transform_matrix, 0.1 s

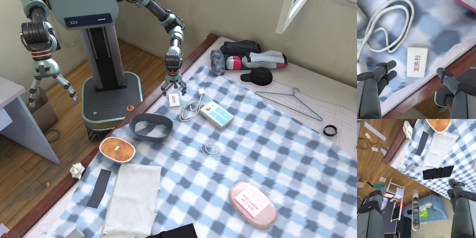R 736 -101 510, 50 0 -87, 0 100 0, 126, tips 0 -75 146, 12 74 147, -12 74 147. L 371 386 76, 1 0 -100, -4 -100 0, 83, tips 0 51 146, 12 -49 147, -12 -49 146. Camera 1536 213 1309, -62 10 -78, 18 98 -1
right matrix: -0.868 0.001 0.497 0.736 0.001 1.000 -0.001 -0.101 -0.497 0.000 -0.868 0.510; gripper: 0.126; thumb: 0.000 -0.075 0.146; index: 0.012 0.074 0.147; middle: -0.012 0.074 0.147
left matrix: 0.999 -0.044 0.009 0.371 -0.044 -0.999 0.004 0.386 0.009 -0.004 -1.000 0.076; gripper: 0.083; thumb: 0.000 0.051 0.146; index: 0.012 -0.049 0.147; middle: -0.012 -0.049 0.146

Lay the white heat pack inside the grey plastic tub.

right matrix: -0.868 0.002 0.496 0.736 0.001 1.000 -0.001 -0.101 -0.496 0.000 -0.868 0.509
left matrix: 0.997 -0.071 0.004 0.364 -0.071 -0.997 -0.001 0.387 0.004 0.001 -1.000 0.058; index: 0.012 -0.050 0.147; middle: -0.012 -0.050 0.146
